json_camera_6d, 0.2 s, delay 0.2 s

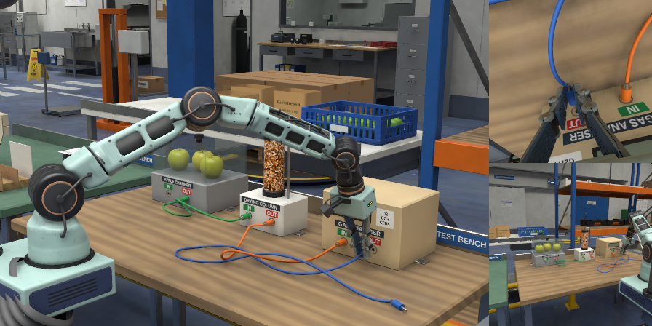R 296 219 1717, 23 86 46, -73 -16 67, 14. Base. Camera 651, 0 -97 -22
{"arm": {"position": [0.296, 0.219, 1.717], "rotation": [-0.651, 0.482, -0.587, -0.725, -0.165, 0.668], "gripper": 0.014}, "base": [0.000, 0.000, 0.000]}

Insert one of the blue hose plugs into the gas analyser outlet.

{"arm": {"position": [0.303, 0.218, 1.724], "rotation": [-0.652, 0.475, -0.591, -0.725, -0.163, 0.669], "gripper": 0.000}, "base": [0.000, 0.000, 0.000]}
